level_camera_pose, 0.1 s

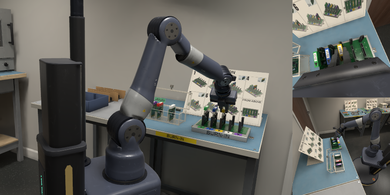R 383 323 1198, 28 79 54, 89 0 -46, 13. Base. Camera 431, 1 23 97, 100 -4 0
R596581549528579554589500454013 B500500500

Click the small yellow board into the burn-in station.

R596584549528579555589500454000
